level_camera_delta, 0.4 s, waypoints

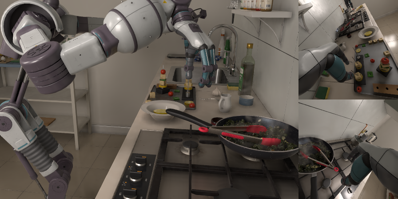R 148 211 846, -3 100 -2, 39 -1 -92, 76, tips 21 10 153, 30 106 155, 5 106 155. L 230 290 1594, -7 100 -2, -27 0 96, 19, tips 22 -31 153, 22 -85 155, 9 -55 93. Base. Camera 480, 0 32 95, 100 0 0

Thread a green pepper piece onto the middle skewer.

R500500500500500500501t500500500i500501500m500499500 L500500500500500500545t500534501i499466500m500500500 B500500500
